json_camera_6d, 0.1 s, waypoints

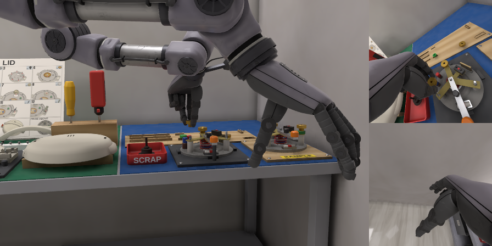R 153 52 508, 1 99 17, 95 4 -30, 96, tips 15 -12 123, 26 105 124, 5 106 125, -16 106 122, -40 102 103. L 17 -7 1011, 2 99 17, 32 15 -93, 19, tips 15 -29 124, 22 -63 125, 5 -62 125, -12 -43 56, -28 -40 51. Base. Camera 253, -1 -99 -17
{"right": {"position": [0.153, 0.052, 0.508], "rotation": [0.301, -0.165, 0.939, 0.954, 0.038, -0.299], "gripper": 0.096, "thumb": [0.015, -0.012, 0.123], "index": [0.026, 0.105, 0.124], "middle": [0.005, 0.106, 0.125], "ring": [-0.016, 0.106, 0.122], "little": [-0.040, 0.102, 0.103]}, "left": {"position": [0.017, -0.007, 1.011], "rotation": [0.946, -0.076, 0.316, 0.324, 0.152, -0.934], "gripper": 0.019, "thumb": [0.015, -0.029, 0.124], "index": [0.022, -0.063, 0.125], "middle": [0.005, -0.062, 0.125], "ring": [-0.012, -0.043, 0.056], "little": [-0.028, -0.040, 0.051]}, "base": [0.000, 0.000, 0.000]}

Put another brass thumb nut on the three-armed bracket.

{"right": {"position": [0.153, 0.052, 0.508], "rotation": [0.301, -0.166, 0.939, 0.954, 0.038, -0.299], "gripper": 0.096, "thumb": [0.015, -0.012, 0.123], "index": [0.026, 0.105, 0.124], "middle": [0.005, 0.106, 0.125], "ring": [-0.016, 0.106, 0.122], "little": [-0.040, 0.102, 0.103]}, "left": {"position": [0.014, 0.011, 0.988], "rotation": [0.893, -0.090, 0.441, 0.450, 0.146, -0.881], "gripper": 0.005, "thumb": [0.016, -0.038, 0.122], "index": [0.021, -0.056, 0.123], "middle": [0.005, -0.058, 0.124], "ring": [-0.012, -0.044, 0.056], "little": [-0.028, -0.040, 0.051]}, "base": [0.000, 0.000, -0.001]}
